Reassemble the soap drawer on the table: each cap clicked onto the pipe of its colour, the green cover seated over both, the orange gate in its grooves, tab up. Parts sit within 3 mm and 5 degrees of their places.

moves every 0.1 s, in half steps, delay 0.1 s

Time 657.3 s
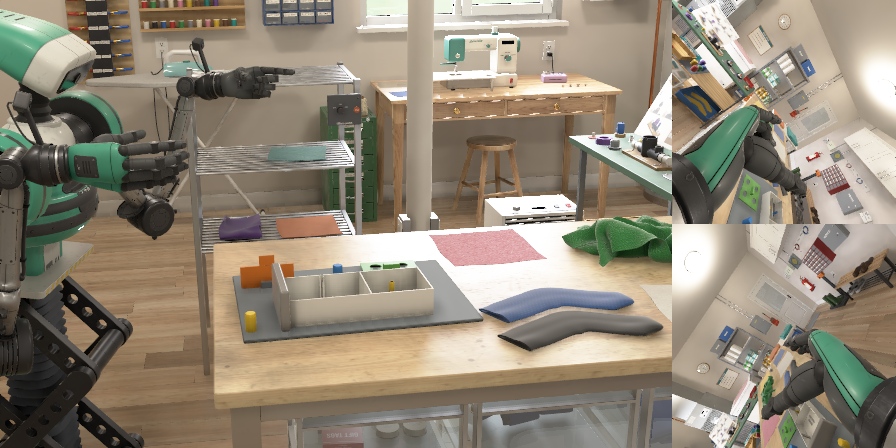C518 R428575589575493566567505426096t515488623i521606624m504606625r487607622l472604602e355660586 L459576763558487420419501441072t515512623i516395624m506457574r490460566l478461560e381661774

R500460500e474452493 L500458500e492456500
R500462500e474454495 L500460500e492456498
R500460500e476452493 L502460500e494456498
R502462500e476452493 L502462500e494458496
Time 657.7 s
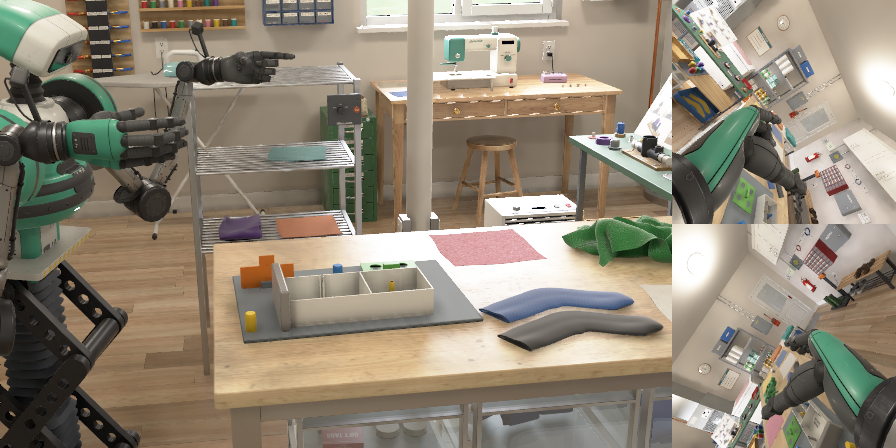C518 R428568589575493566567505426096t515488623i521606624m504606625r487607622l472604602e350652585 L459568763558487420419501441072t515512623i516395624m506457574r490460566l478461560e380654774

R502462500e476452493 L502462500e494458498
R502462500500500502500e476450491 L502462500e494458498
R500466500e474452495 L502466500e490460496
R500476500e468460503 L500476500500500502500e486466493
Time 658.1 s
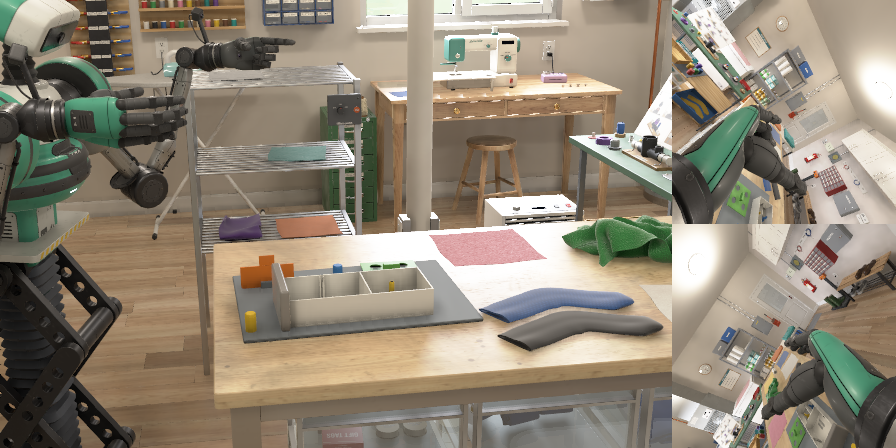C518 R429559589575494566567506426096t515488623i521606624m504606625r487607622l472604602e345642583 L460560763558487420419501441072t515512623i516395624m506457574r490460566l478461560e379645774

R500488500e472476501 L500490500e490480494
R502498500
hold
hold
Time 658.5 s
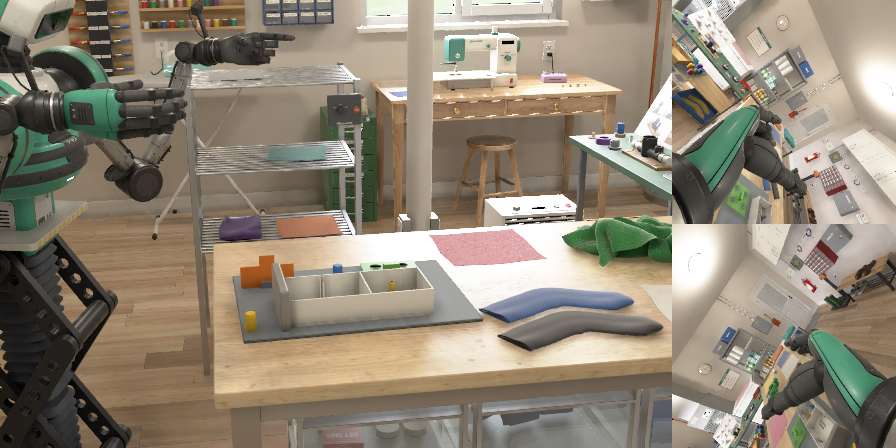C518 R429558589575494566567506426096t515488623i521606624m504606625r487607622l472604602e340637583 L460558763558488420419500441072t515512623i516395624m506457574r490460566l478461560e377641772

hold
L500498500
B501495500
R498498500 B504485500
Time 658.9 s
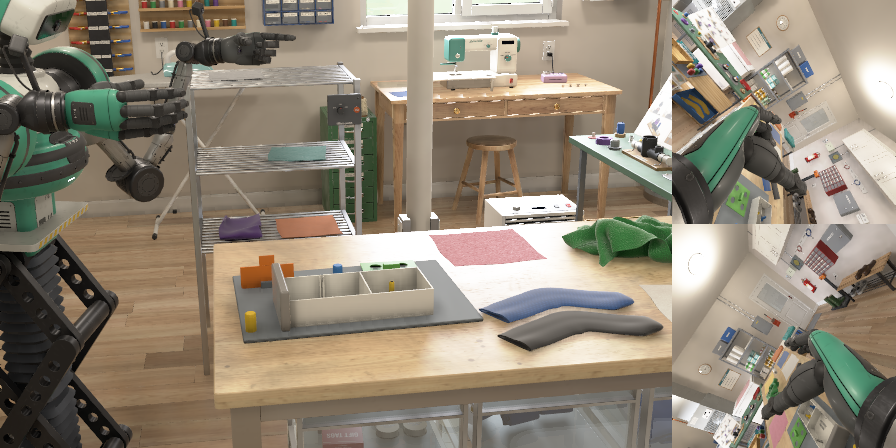C518 R429557589575494566567506426096t515488623i521606624m504606625r487607622l472604602e340637583 L460558763558488420419500441072t515512623i516395624m506457574r490460566l478461560e377641773

B507473500
B510462500
B512452500
B514444500
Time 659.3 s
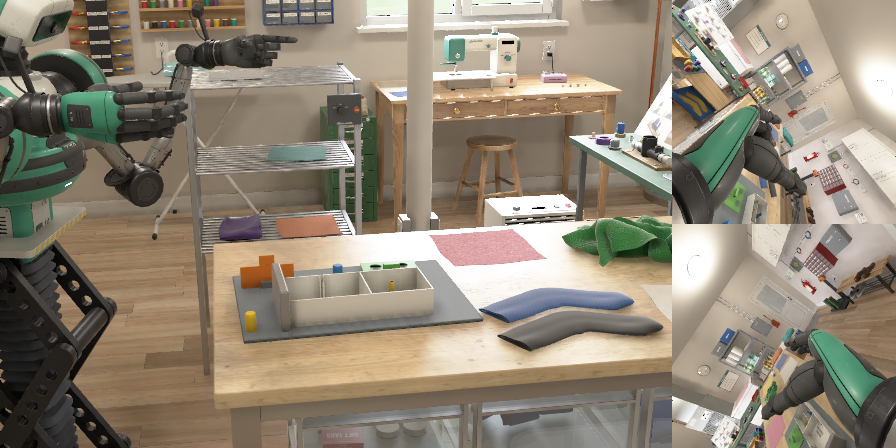C518 R431557577575494566566505425096t515488623i521606624m504606625r487607622l472604602e342637573 L462558751558487420419500441072t515512623i516395624m506457574r490460566l478461560e379641762

B516440500
B517437501
B516437501
B515439500
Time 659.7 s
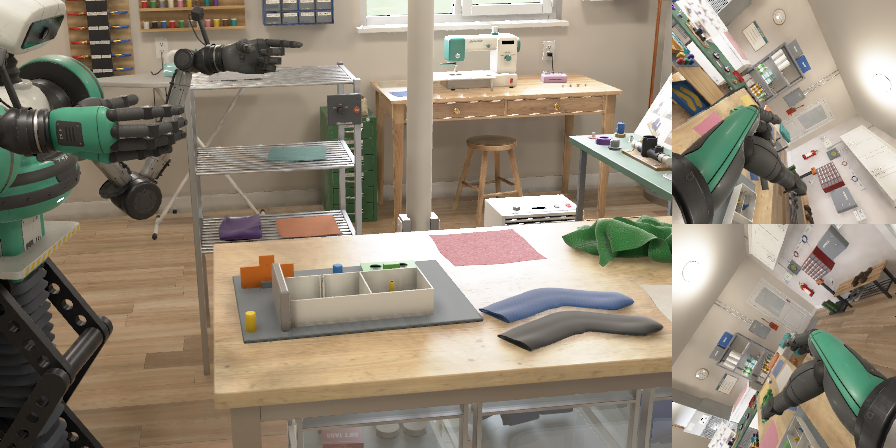C518 R435557547575494566567506426096t515488623i521606624m504606625r487607622l472604602e347637541 L466558721559488420419500441072t515512623i516395624m506457574r490460566l478461560e383641730

B515444500
B513451500
B510460500
B507471500
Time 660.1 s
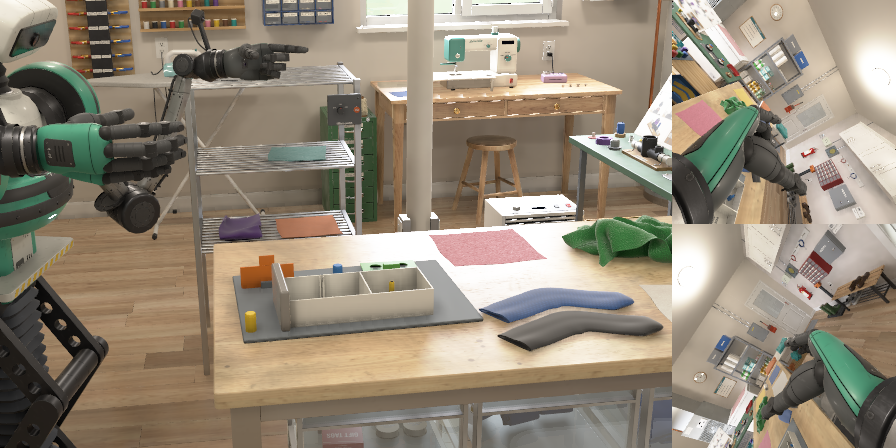C518 R438558526575494566567506426096t515488623i521606624m504606625r487607622l472604602e350637523 L469558700559488420419500441072t515512623i516395624m506457574r490460566l478461560e386641713

B505483500
hold
hold
hold
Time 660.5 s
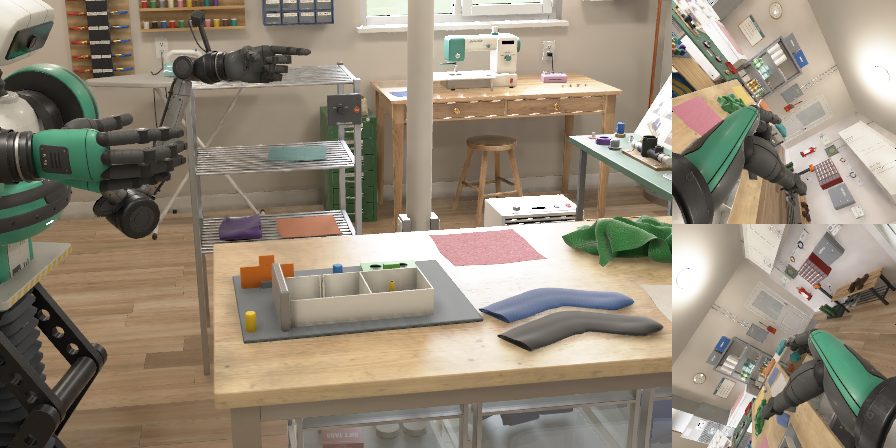C518 R439558521574494566567506426096t515488623i521606624m504606625r487607622l472604602e351637515 L470558694559488420419500441072t515512623i516395624m506457574r490460566l478461560e387641705

hold
hold
hold
L502500496
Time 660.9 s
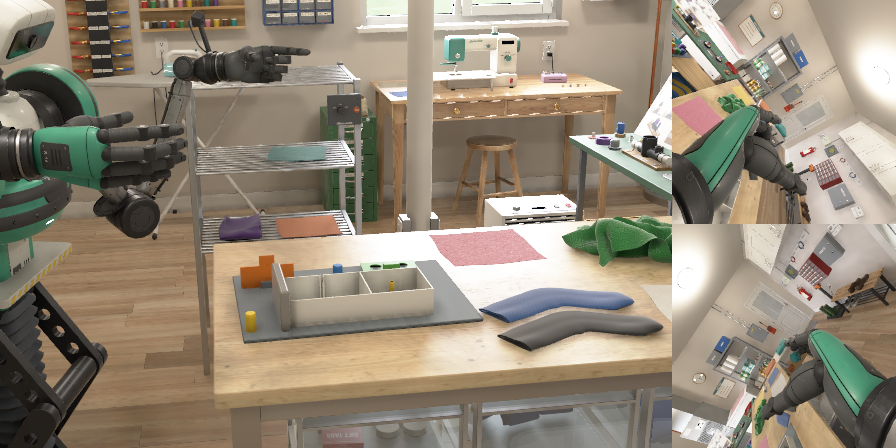C518 R439557521575494566567506426096t515488623i521606624m504606625r487607622l472604602e351637515 L470558695558488420419500441072t515512623i516395624m506457574r490460566l478461560e387641705

L504500490502502502500
L509500474504506504500
L516502453508510506500
L522506433512512508500
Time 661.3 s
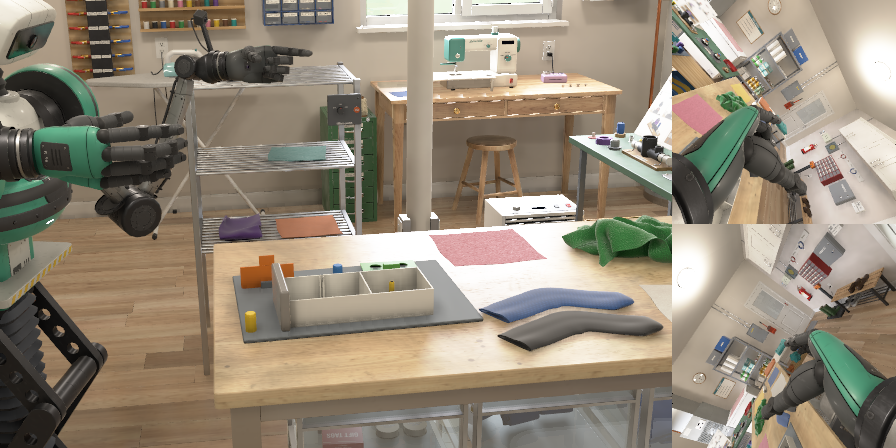C518 R439557522575494566567506426096t515488623i521606624m504606625r487607622l472604602e351637515 L472558690555492417417500444072t515512623i516395624m506457574r490460566l478461560e389639706

L523510417516514509500
L523514405518516511500
L520524395522516513500
L518534389527516515500
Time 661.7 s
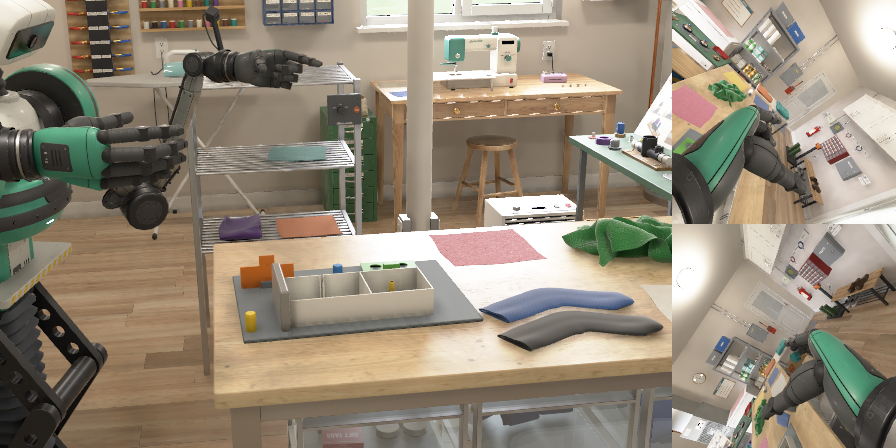C518 R439557521575494566567506426096t515488623i521606624m504606625r487607622l472604602e351637515 L476561673547504412412500453072t515512623i516395624m506457574r490460566l478461560e392636708

L514544385531516517500
L510558388533516519500e531464519
L504570392537514519500e527462523
L501584404539510521500e525460523
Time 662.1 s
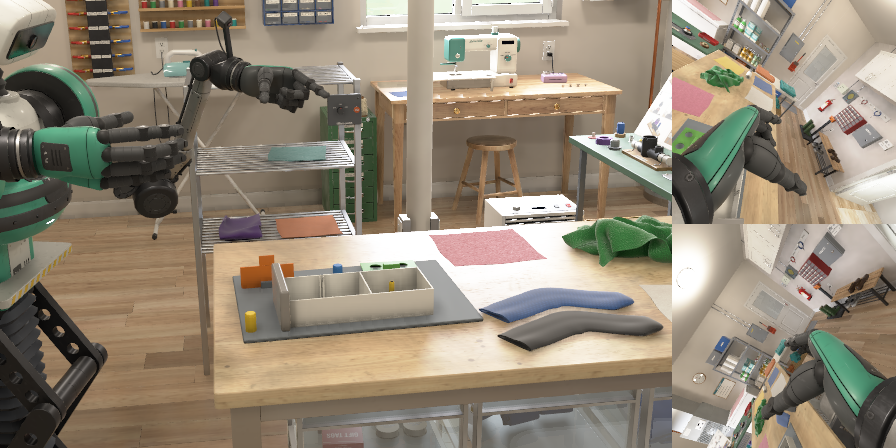C518 R439557521575494566567506426096t515488623i521606624m504606625r487607622l472604602e351637515 L478572649535529411407499463072t515512623i516395624m506457574r490460566l478461560e399630710

L495594418541508521500e523460521
L492602436541504519500e519462521
L490608452543502517500e515462521
L489608470543500517500e513462520
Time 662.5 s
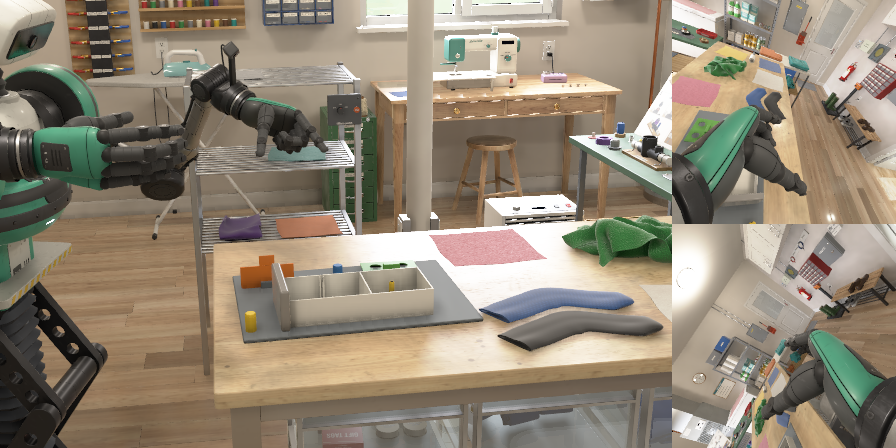C518 R439557522575494566567506426096t515488623i521606624m504606625r487607622l472604602e351637515 L476596631524561425406497467072t515512623i516395624m506457574r490460566l478461560e404621716

L488606486541498515500e511464520
L486602500536496513500e507468520
L486594512534494513500e505472518
L489582520530494511500e502474514
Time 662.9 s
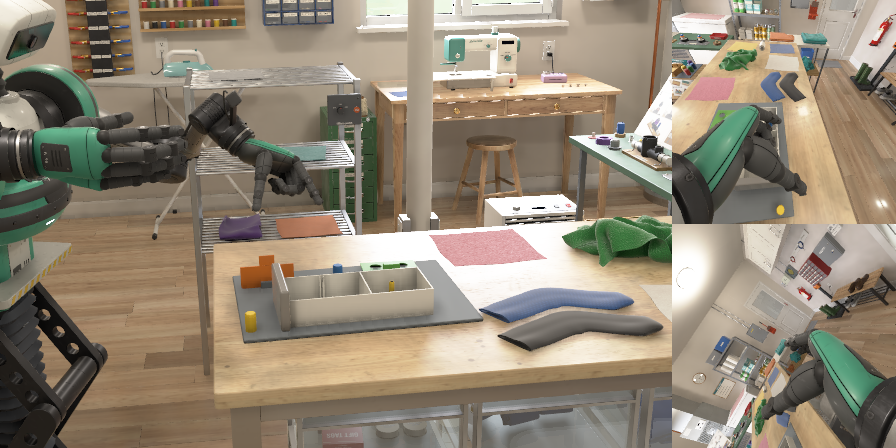C518 R439557522575494566567506426096t515488623i521606624m504606625r487607622l472604602e351637515 L473618631519581445407497463072t515512623i516395624m506457574r490460566l478461560e406614720

L489572524526496509500e500478514
L489562526524496507500e500482512
L491548522518496505500e500486508
L493532518514496504500e500488506
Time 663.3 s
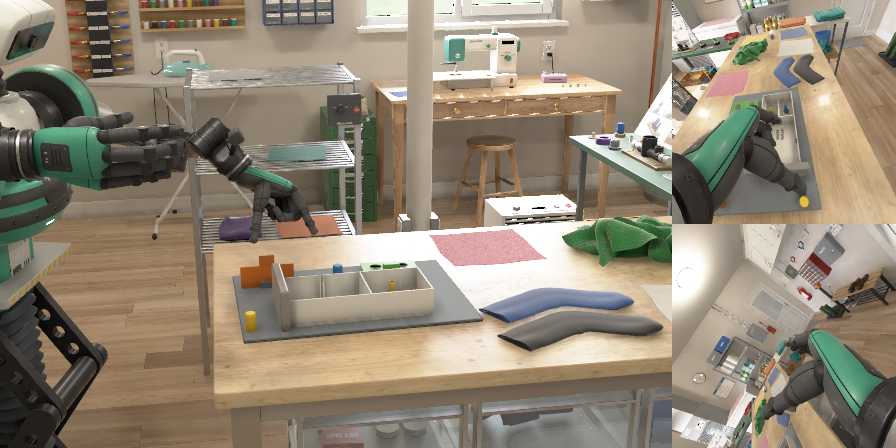C518 R439557522575494566567506426096t515488623i521606624m504606625r487607622l472604602e351637515 L471631636517590459408499460072t515512623i516395624m506457574r490460566l478461560e406611722

L494520512e500492502
L498508506504498502500
hold
hold
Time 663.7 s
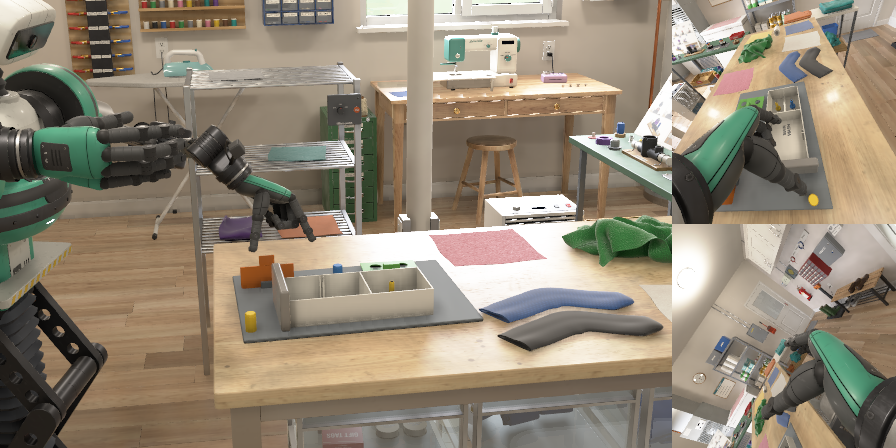C518 R439557522575494566567506426096t515488623i521606624m504606625r487607622l472604602e351637515 L471635638516592465409500458072t515512623i516395624m506457574r490460566l478461560e406609723

L492506496t500499500i500501500
L482512493t500494502i499506502
L470524487t500489501i500511501
L461536485t500485501i500515501
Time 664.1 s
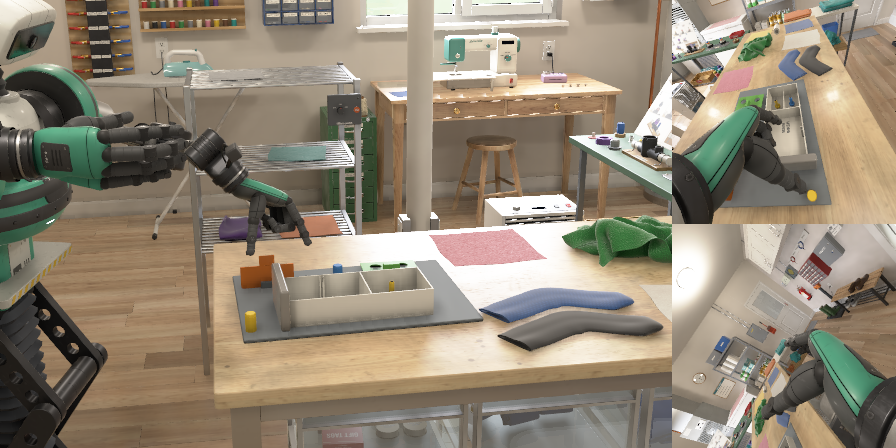C518 R439557522575494566567506426096t515488623i521606624m504606625r487607622l472604602e351637515 L467638637516592464409500458063t515507624i515400625m506457574r490460566l478461560e405610723

L455554484i500512500
L453568484500502500500t500490500i500510500
L457574483t500488500i500512500
L466570487t500487500i500512500e484522497
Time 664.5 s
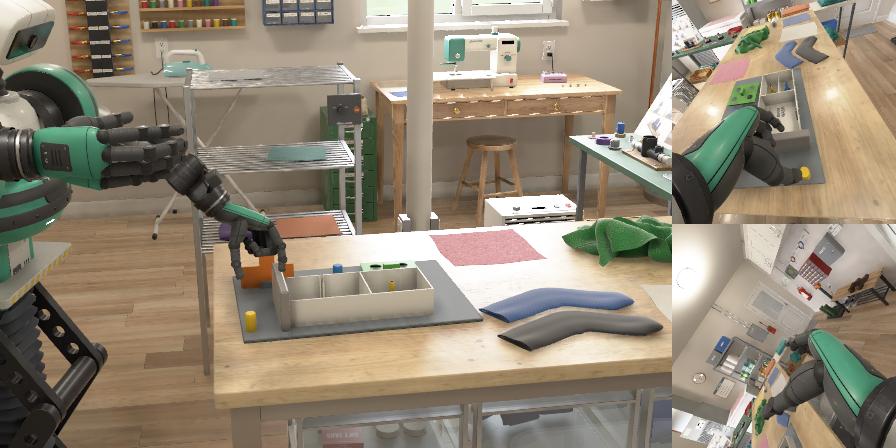C518 R439557522575494566567506426096t515488623i521606624m504606625r487607622l472604602e351637515 L458651633516592464409500459040t515492625i515416626m506457574r490460566l478461560e401616723

L478554493t500489500i500511500e490514498
L488538496t500491500i500505500e492510498
L494522498t500499500i500504500
L496512498t500498500
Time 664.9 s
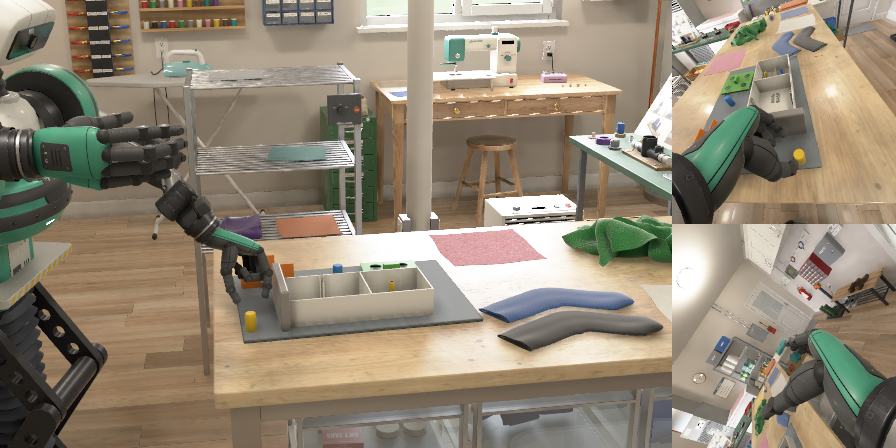C518 R439557522575494566567506426096t515488623i521606624m504606625r487607622l472604602e351637515 L455660632516592464409500459024t515480625i515426626m506457574r490460566l478461560e399618722

Lt500499499i500504499
L500500500t501491498i501510498m500500498r500500498l501500498
Lt500498500i500502500m500500501r500500499l501500500
L500498500502500500500t500493499i500506499m500500499r500500498l500500499
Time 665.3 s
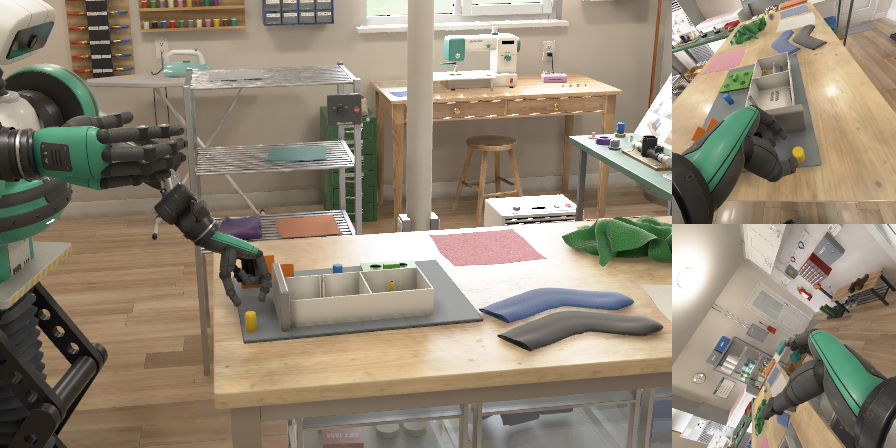C518 R439557522575494566567506426096t515488623i521606624m504606625r487607622l472604602e351637515 L455660632516592464409500459017t516476624i516432624m506457573r490460566l479461559e399619722

Lt499503501i499495501m500500501r500500501l500500501
L500500500
L500498500
L500494496
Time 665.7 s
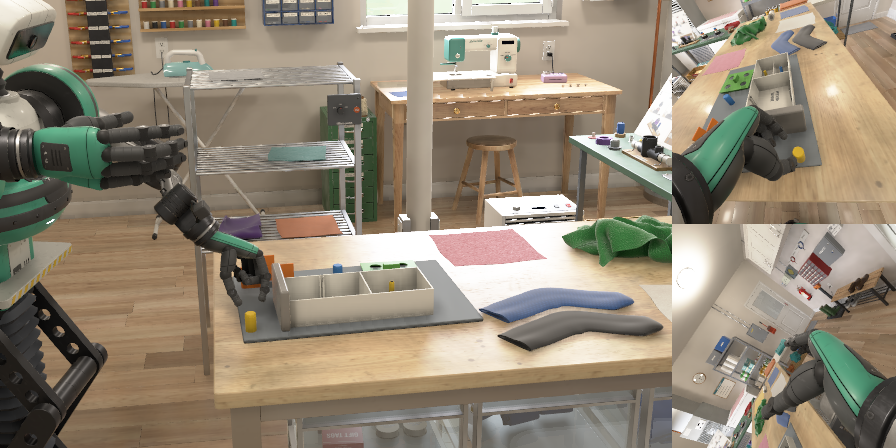C518 R439557522575494566567506426096t515488623i521606624m504606625r487607622l472604602e351637515 L455660632516592465409500459019t515477624i515429625m506457574r490460566l479461559e399619722

L500488490498500498500
L501490484498502498500
L501494482
L500500486
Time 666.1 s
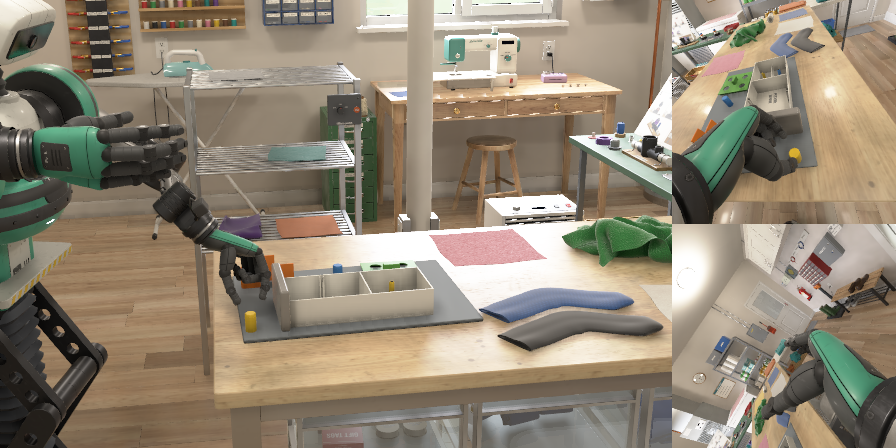C518 R439557522575494566567506426096t515488623i521606624m504606625r487607622l472604602e351637515 L455658630517592464409501460021t515478624i515428625m506457574r490460566l479461560e400619721

L498502492
L500502498500500498500
hold
hold
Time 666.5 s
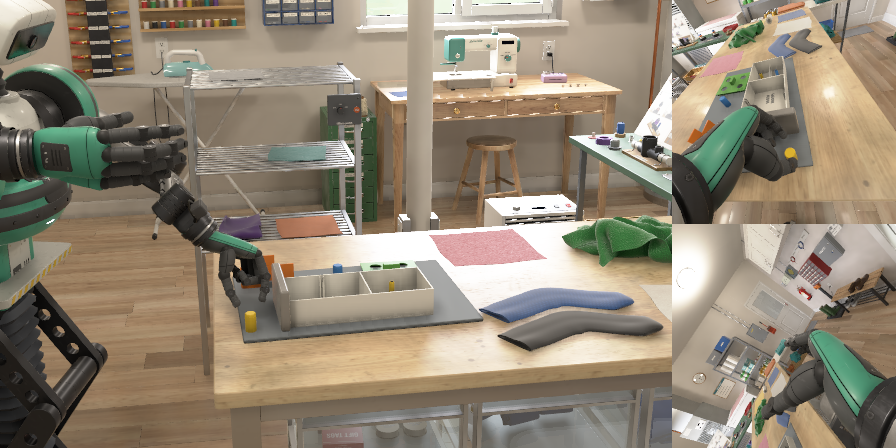C518 R439557522575494566567506426096t515488623i521606624m504606625r487607622l472604602e351637515 L455659628517592464408501460021t515478624i515428625m506457574r490460566l479461560e401620719

hold
L500508500
L500516500498502500500
L498524500
L498528502500500500500
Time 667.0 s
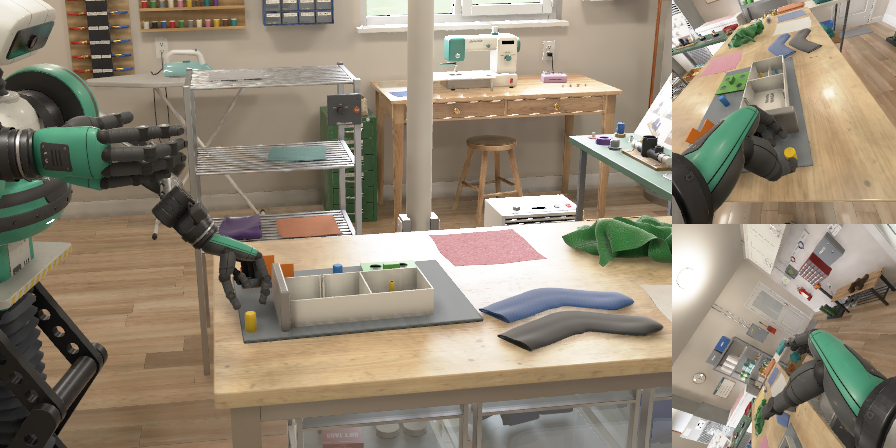C518 R439557521575494566567506426096t515488623i521606624m504606625r487607622l472604602e351637515 L455661628517591463408501460021t515478624i515428625m506457574r490460566l479461560e399621720

L500528502
L500522500
L500514498
L500508500
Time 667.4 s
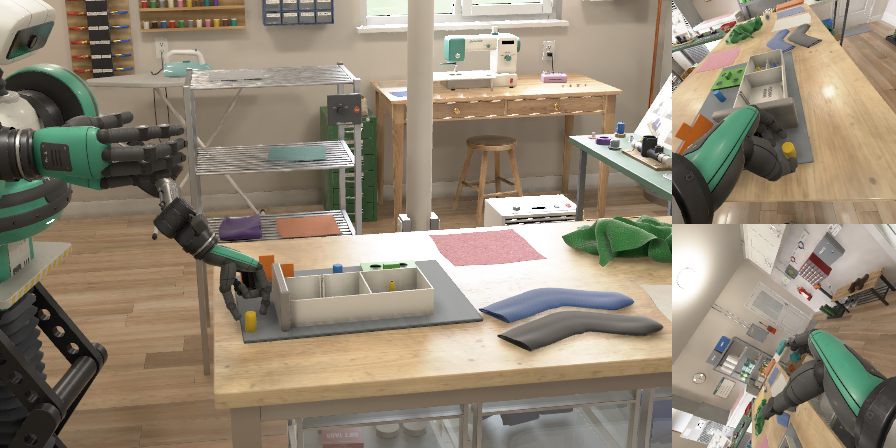C518 R439557522575494566567506426096t515488623i521606624m504606625r487607622l472604602e351637515 L455666628517591463408501460021t515478624i515428625m506457574r490460566l479461560e398622719

hold
hold
hold
Lt500493500i500505500
Lt500488500i500511500
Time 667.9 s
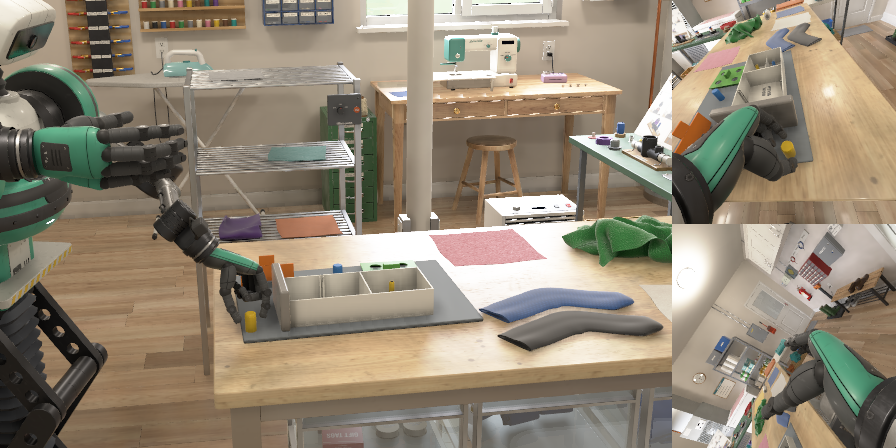C518 R439557522575494566567506426096t515488623i521606624m504606625r487607622l472604602e351637515 L455667628517591463408501460021t515478624i515428625m506457574r490460566l479461560e398623719

Lt500495499i500503499
Lt501491498i501508498m500500498r500500498l500500498
Lt500498500i500504500m500500501r500501500l501500500
Lt500498500i500503500m500500501
